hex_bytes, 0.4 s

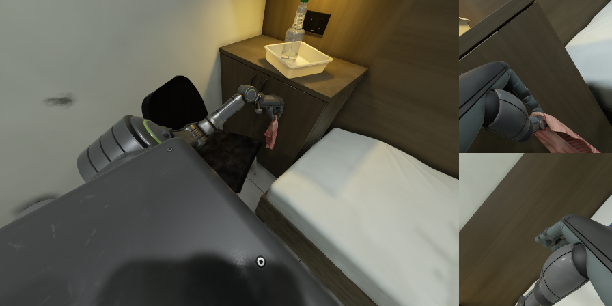R 804 441 -62, 0 1 100, 99 -13 1, 114, tips 18 -13 147, 25 124 148, 5 125 149, -15 125 145, -33 123 122. L 264 559 681, 35 93 9, -90 36 -23, 0, tips 18 -43 148, 21 -60 148, 8 -54 75, -12 -51 67, -26 -50 60. Camera 1202, 0 79 61, 100 0 0

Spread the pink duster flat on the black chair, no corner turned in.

8008008028008008000008008008008008008008008008008008008008008008007F194FB5C7A68488E5FFF800800800800800800800800800800800800800800800
